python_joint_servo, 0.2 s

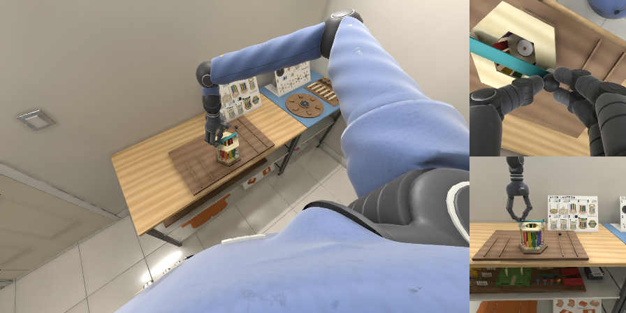R joints 91 34 -108 108 -74 -5 36, 700 -135 211, 1 0 -100, -61 79 0, 12, tips 0 -17 176, 15 17 178, -15 18 178. Torso joints 869. Base. Head -20 55. Camera 126 -30 894, 53 -19 -82, -34 -94 0
arm.servo_j([1.596, 0.589, -1.879, 1.888, -1.284, -0.081, 0.632])
arm.gripper.move(0.012)
arm.move_thumb(0.000, -0.017, 0.176)
arm.move_index(0.015, 0.017, 0.178)
arm.move_middle(-0.015, 0.018, 0.178)
torso.move(0.869)
base.move(0.000, 0.000, 0.000)
head.move(-0.346, 0.962)

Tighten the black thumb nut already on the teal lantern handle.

arm.servo_j([1.587, 0.593, -1.858, 1.890, -1.304, -0.083, 1.041])
arm.gripper.move(0.000)
arm.move_thumb(0.000, -0.009, 0.174)
arm.move_index(0.015, 0.012, 0.176)
arm.move_middle(-0.015, 0.013, 0.176)
torso.move(0.865)
head.move(-0.344, 0.961)
